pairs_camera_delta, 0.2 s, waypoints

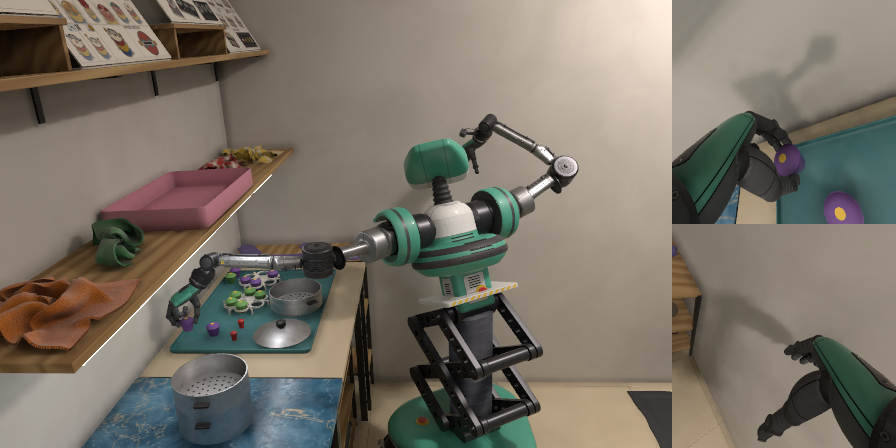R 542 -228 2300, 8 94 32, -41 -26 88, 96, tips 15 -12 123, 21 106 124, 4 106 125, -13 107 122, -28 104 102. L -474 308 1774, 7 95 31, 98 -12 14, 36, tips 15 -20 124, 24 -71 125, 7 -71 125, -10 -40 64, -21 -39 57. Base. Camera 885, -8 -95 -31

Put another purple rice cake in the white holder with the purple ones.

R: position x=+0 y=+0 z=+0 | L: position x=+17 y=-22 z=+42 rotation rx=+0.0 ry=+0.1 rz=-0.1 grip=-15 thumb thumb_x=+1 thumb_y=-15 thumb_z=-3 index index_x=-1 index_y=+9 index_z=-2 middle middle_x=-1 middle_y=+7 middle_z=-2 ring ring_x=+0 ring_y=+0 ring_z=-3 little little_x=+0 little_y=+0 little_z=-2 | base forward=+0 left=+0 turn_left=+0.0
